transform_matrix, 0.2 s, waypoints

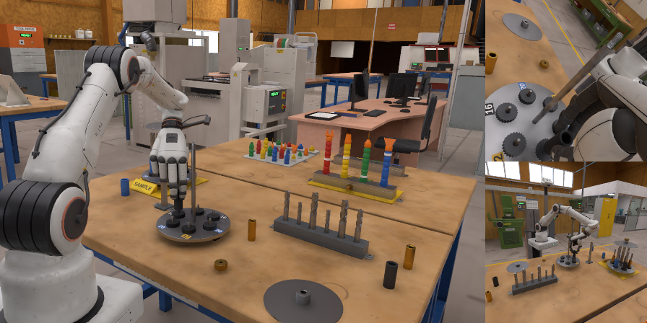R 603 33 112, -3 -1 -100, -91 -42 3, 17, tips 22 46 177, 34 85 178, 9 85 178, -15 61 79, -31 59 72. Base. Camera -402 -498 539, 91 30 -28, 32 -95 3
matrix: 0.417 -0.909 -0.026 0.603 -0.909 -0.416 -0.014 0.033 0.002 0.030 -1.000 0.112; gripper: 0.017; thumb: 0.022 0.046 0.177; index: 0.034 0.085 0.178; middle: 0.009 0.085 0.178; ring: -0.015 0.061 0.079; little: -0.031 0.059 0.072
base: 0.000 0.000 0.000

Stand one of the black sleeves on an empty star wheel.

matrix: 0.417 -0.909 -0.024 0.603 -0.909 -0.417 -0.012 0.033 0.001 0.027 -1.000 0.107; gripper: 0.003; thumb: 0.023 0.064 0.171; index: 0.033 0.078 0.176; middle: 0.008 0.075 0.174; little: -0.030 0.059 0.072
